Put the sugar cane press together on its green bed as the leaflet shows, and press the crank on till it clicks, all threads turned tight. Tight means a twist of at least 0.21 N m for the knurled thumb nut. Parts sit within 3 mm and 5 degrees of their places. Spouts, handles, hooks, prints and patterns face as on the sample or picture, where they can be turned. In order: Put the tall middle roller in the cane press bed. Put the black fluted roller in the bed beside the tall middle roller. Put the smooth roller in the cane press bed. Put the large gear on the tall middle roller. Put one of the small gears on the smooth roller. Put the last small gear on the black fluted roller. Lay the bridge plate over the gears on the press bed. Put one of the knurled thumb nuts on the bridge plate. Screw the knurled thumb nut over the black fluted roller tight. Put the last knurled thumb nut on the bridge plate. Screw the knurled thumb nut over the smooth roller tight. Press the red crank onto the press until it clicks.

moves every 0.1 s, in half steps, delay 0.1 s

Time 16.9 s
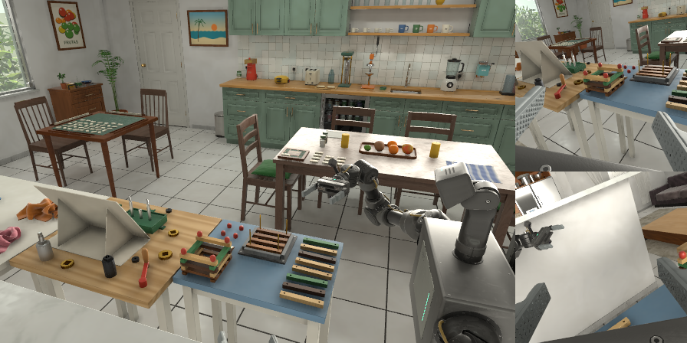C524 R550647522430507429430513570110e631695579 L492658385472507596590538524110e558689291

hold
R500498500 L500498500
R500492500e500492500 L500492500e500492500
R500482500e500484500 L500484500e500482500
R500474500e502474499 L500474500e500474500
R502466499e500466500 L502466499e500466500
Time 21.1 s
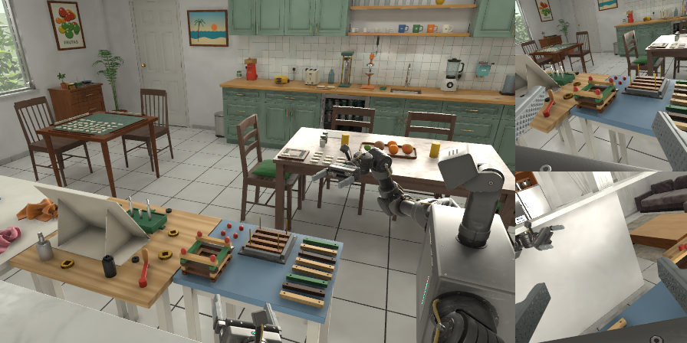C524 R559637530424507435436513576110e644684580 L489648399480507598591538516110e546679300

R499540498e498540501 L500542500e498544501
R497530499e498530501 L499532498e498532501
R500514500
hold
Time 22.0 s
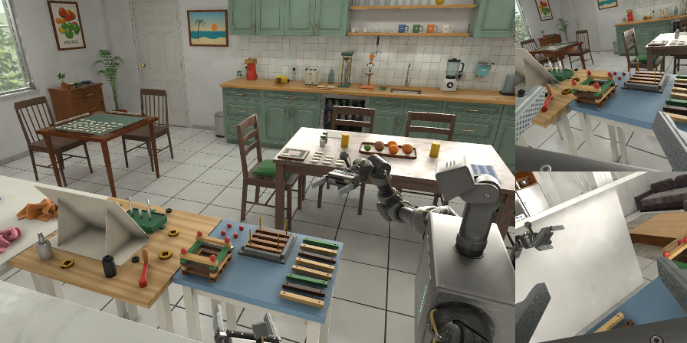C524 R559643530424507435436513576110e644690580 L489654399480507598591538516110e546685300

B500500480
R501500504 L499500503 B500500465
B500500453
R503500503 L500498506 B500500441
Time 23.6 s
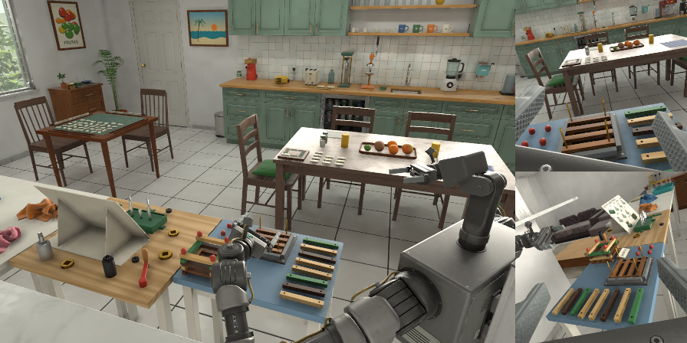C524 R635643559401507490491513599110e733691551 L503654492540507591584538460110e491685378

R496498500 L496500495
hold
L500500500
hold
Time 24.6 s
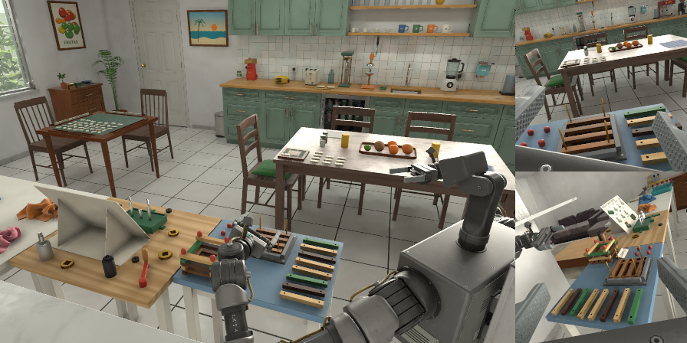C524 R634642559401507490491513599110e733690551 L502654492540507591584537461110e491685378

R500470500e499470498 L500470500e502470499
R502462499e500462500 L500464500e502462499
R500454500e500456500 L500454500e500454500
R500448500e501450502 L500448500e498450501
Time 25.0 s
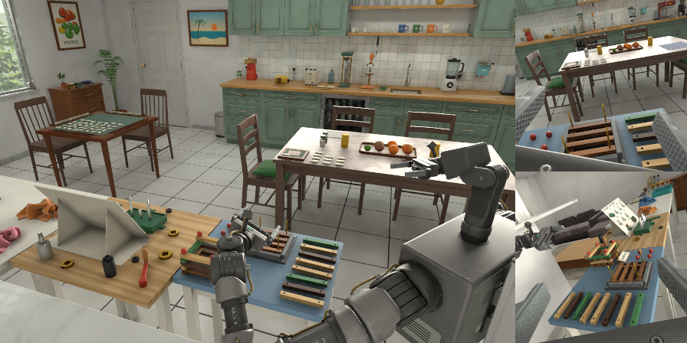C524 R634635559401507490491513599110e733683551 L502646492540507591584537461110e491677378

R500440500e500442504 L502440499e496446501
R502446499e499448503 L502446499e498450501
R500450500e501450502 L500450500e500452500
R500456500e499456498 L500456500e500456500
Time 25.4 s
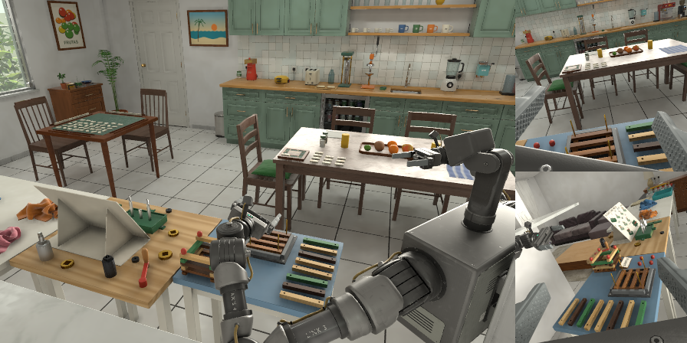C524 R634624559401507490491513599110e733672552 L502635492540507591584538461110e491667378

R500454500e500454500 L500454500e500454500
R500456500e500456500 L500456500e500456500
R500456500e500456500 L500456500e500456500
R500456500e500456500 L499456498e500456500
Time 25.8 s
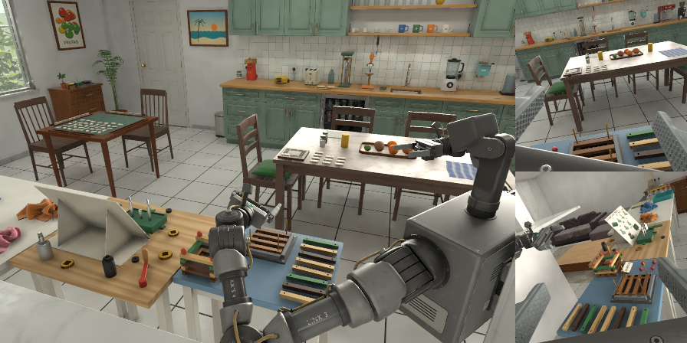C524 R634615559401507490491513599110e733663552 L502627492540507591584538461110e491658378

R500454500e500456500 L500454500e500454500
R499456498e500456500 L500456500e500456500
R502458499e500458500 L500458500e500458500
R502458499e500460500 L500458500e500458500
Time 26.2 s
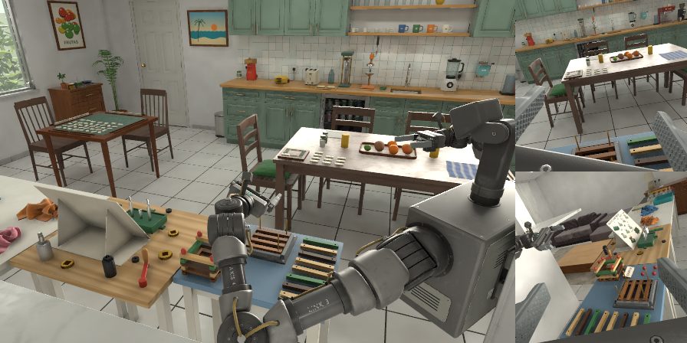C524 R634606559401507490491513599110e733654552 L502618492540507591584538461110e491650378

R500458500e500458500 L500458500e500458500
R500458500e500458500 L500456500e500458500
R500458500e500458500 L500458500e500458500
R500458500e500458500 L500458500e500458500
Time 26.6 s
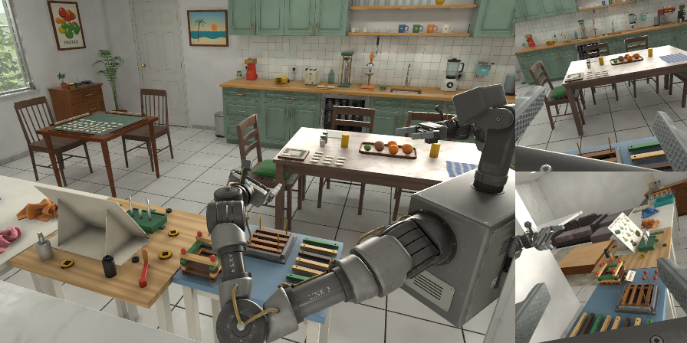C524 R634598559401507490491513599110e733646552 L502610492540507591584537461110e491641378

R500458500e500458500 L500458500e502458499
R500456500e500456500 L499456498e502456499
R500454500e500456500 L502456499e502456499
R499454498e500454500 L502454499e500454500
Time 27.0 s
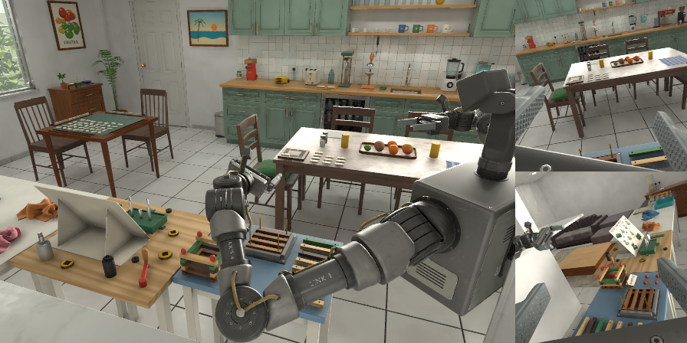C524 R634589559401507490491513599110e732637552 L502601492540507591584538461110e491633378

R500456500e502456499 L500456500e500456500
R500458500e502458499 L500458500e500456500
R500456500e500456500 L500456500e500456500
R502456499e500458500 L500456500e500456500
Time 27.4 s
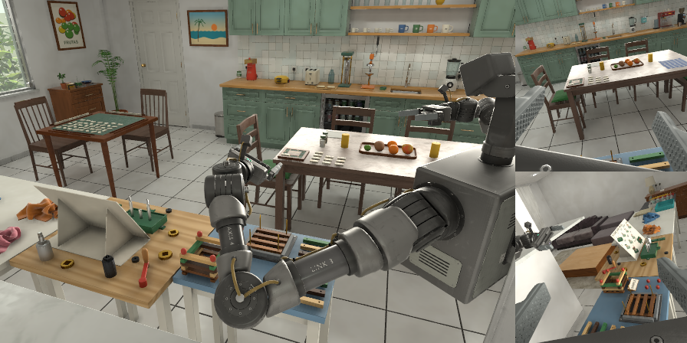C524 R634581559401507490491513599110e733629552 L502593492540507591584538461110e491624378

R502456499e500456500 L500456500e500456500
R500456500e500456500 L500456500e500456500
R500458500e500456500 L500456500e500456500
R500462500e501462497 L500462500e502460499
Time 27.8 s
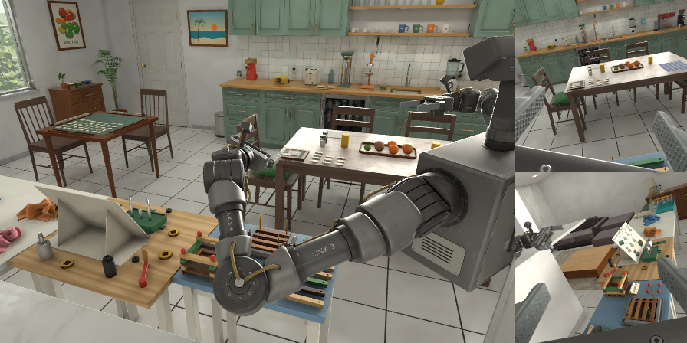C524 R634572559401507490491513599110e733620552 L502584492540507591584538461110e491615378

R500470500e502468493 L500470500e503464497
R500478500e500476496 L500478500e503474497
R500488500 L502488499
hold
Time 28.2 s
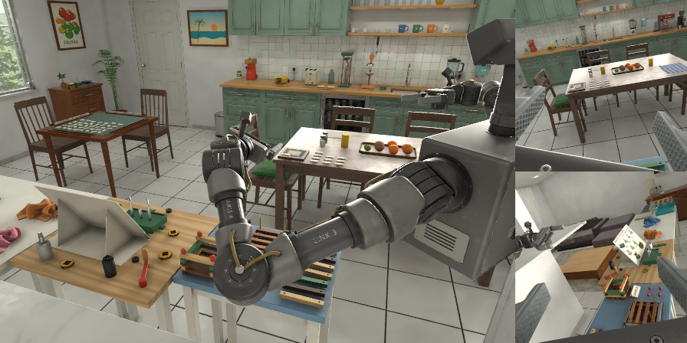C524 R634568559401507490491513599110e733615551 L502579492540507591584538461110e491610378

L500498500
R500498500
hold
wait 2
B500500495
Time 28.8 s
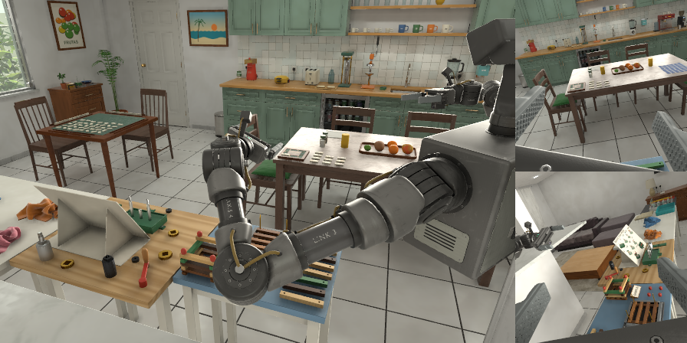C524 R634567559401507490491513599110e733615551 L502579492540507591584538461110e491610378

B500500485
B500500473
L503498503 B500500463
R505500502 B500500454
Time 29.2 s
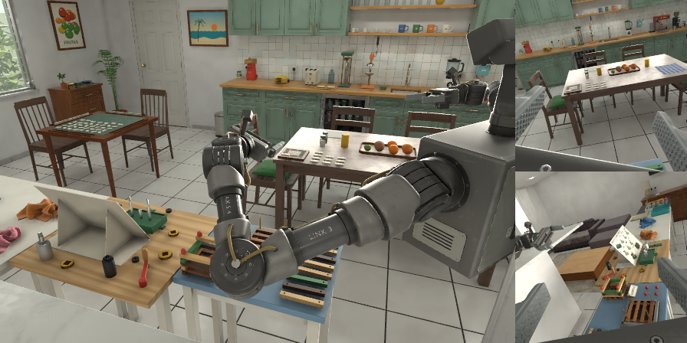C524 R641567559400507495496513599110e741615545 L506579499545507589582537456110e488610388

L503498503 B500500445
R504500500 B500500439
B500500431
L502500499 B500500426
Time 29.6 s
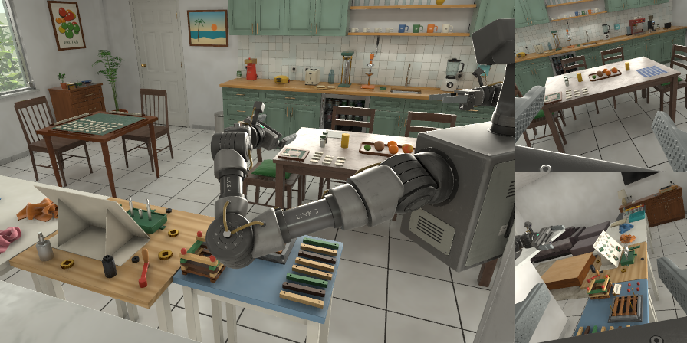C524 R663567557401507512513513598110e761615525 L520579521559507581573537443110e484610416

B500500421
L504498500 B500500419
L503498501 B500500418
R501498497 B500500418
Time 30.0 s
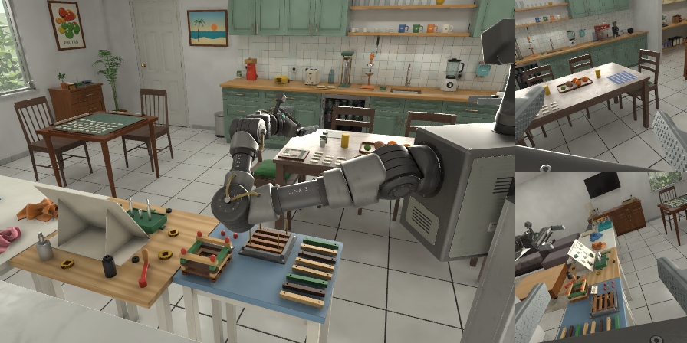C524 R694567549406507534535513593110e781615494 L546579546576507565558538428110e487610454

B500500420
B500500423
B500500427
R500500500 B500500434
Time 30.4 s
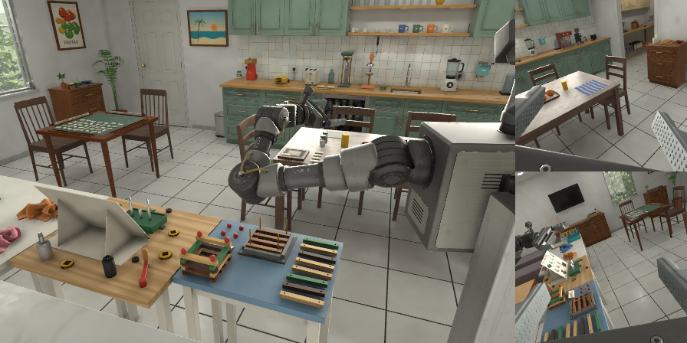C524 R721567533417507555556513582110e793615461 L577579565589507545540537416110e497610488

B500500441
L497500499 B500500449
B500500458
R496500501 L495500498 B500500467
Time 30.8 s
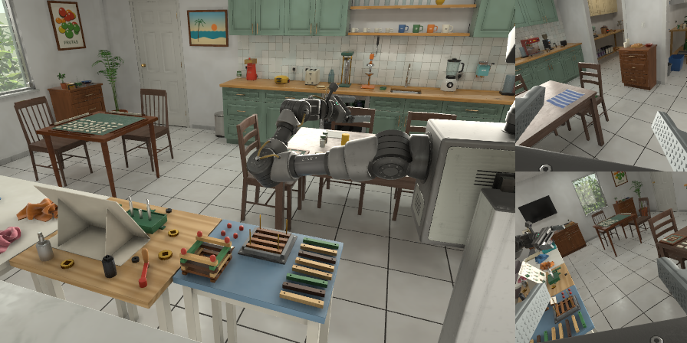C524 R738567519427507568569513572110e797615437 L601579574595507530525538411110e509610510

R496500501 B500500477
B500500489
R496498501 L496500500 B502500497
B509500500
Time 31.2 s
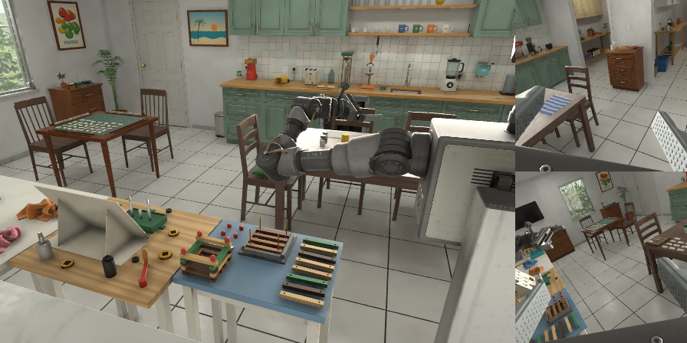C524 R743567513431507572573513567110e797615431 L610579576597507524520538410110e512610515

B519500500
B528500500
B537500500
B545500500
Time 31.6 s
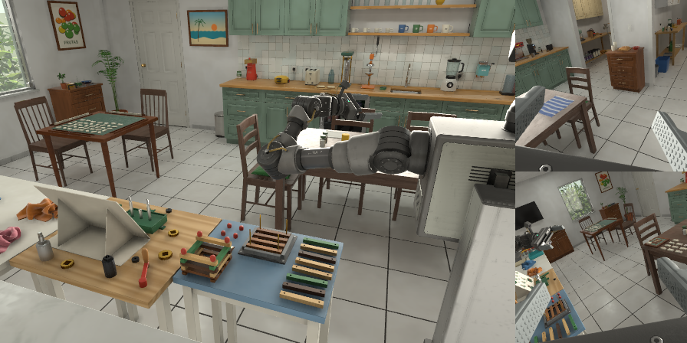C524 R745567520432507573573513567110e801615441 L612579583597507525520538410110e516610525

B552500499
B558500499
B564500499
B567500499
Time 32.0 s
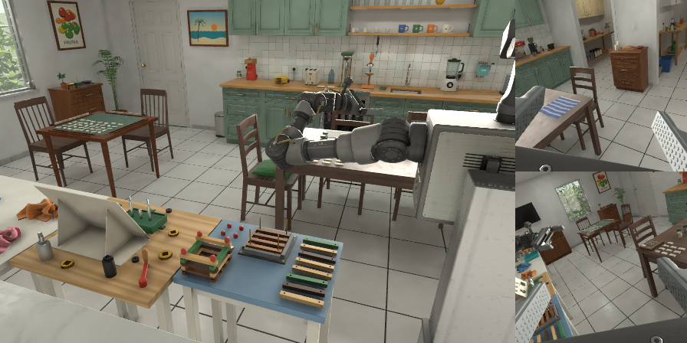C524 R754567542432507573573513567110e809615463 L620579605597507524520538410110e524610548

B569500499
B572500498
B571500498
B570500498
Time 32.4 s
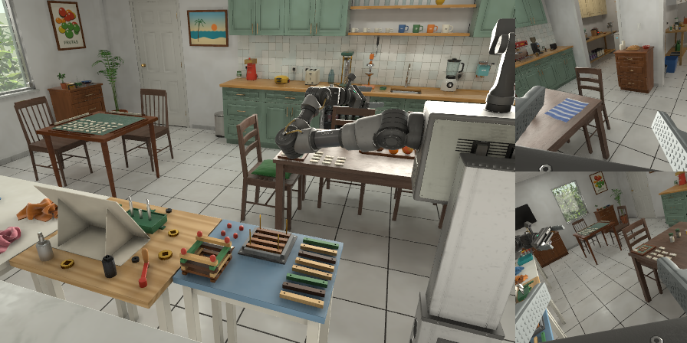C524 R764567570432507573573513567110e820615491 L631579634597507524520538409110e535610577

B567500499
L499498498 B564500499
B559500499
B554500499
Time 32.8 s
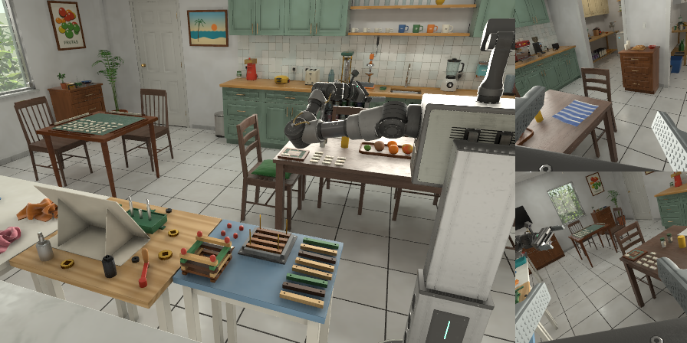C524 R774567597432507573573513567110e829615516 L641579661597507524519537409110e545610603

B546500499
B539500499
B530500500
B521500500
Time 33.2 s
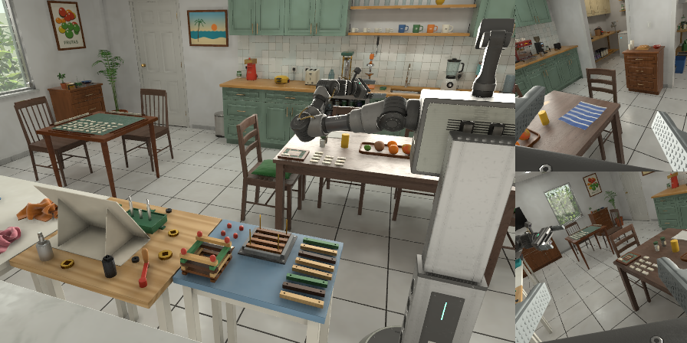C524 R781568615432507573573513567110e835615532 L648579679597507523519537409110e551610620

B512500500
B505500501
B504500506
B509500513
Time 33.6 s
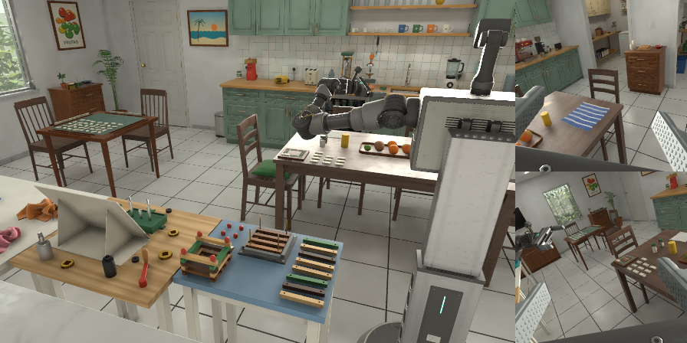C524 R783567619432507573573513567110e836615536 L650579683597507523519537409110e552610622

B515500520
B520500527
R501504513 L500506511 B526501534
R498502507 B531501540
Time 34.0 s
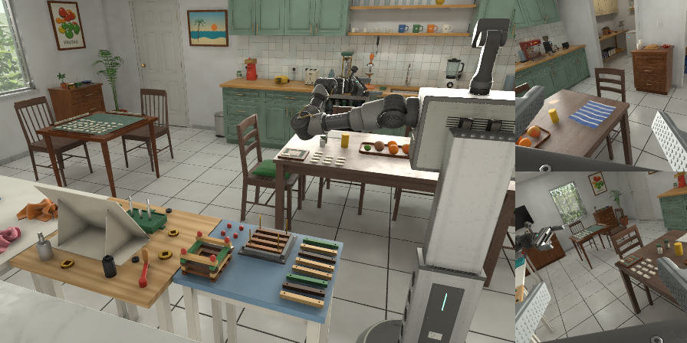C524 R779567631428507569569513571110e838615555 L642579687595507530525538411110e548610620

L496500500 B536501545
B540502551
R499500503 B544502558
B548503563
